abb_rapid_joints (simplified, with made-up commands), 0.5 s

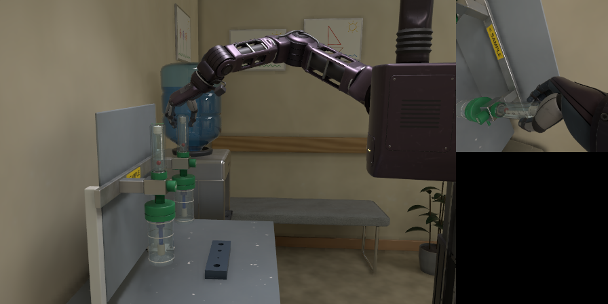R joints 123 32 -121 95 75 -57 35, 604 -134 420, 19 -38 -90, 90 44 0, 30, tips 12 14 105, 18 58 106, 3 55 106, -11 56 102, -23 58 92. Torso joints 742. Base. Camera 201 869 519, 26 -95 -16, -97 -26 0
MoveAbsJ [123.2,32.0,-120.8,94.7,74.5,-57.4,34.6], v10, fine, tool0;
g_MoveTo 29.6;
Set_thumb [12.4,14.5,104.6];
Set_index [17.7,57.9,105.8];
Set_middle [3.0,55.4,106.2];
Set_ring [-10.6,55.8,102.4];
Set_little [-22.9,57.6,91.8];
Set_torso [741.9];
Set_base [0.0,0.0,0.0];

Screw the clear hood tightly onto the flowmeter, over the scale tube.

MoveAbsJ [122.9,26.8,-121.4,91.3,74.4,-66.3,47.2], v50, fine, tool0;
g_MoveTo 11.1;
Set_thumb [13.7,33.2,100.7];
Set_index [17.7,47.9,102.6];
Set_middle [3.9,51.2,102.9];
Set_ring [-10.6,52.4,102.3];
Set_little [-22.9,53.3,91.8];
Set_base [0.1,0.1,0.0];
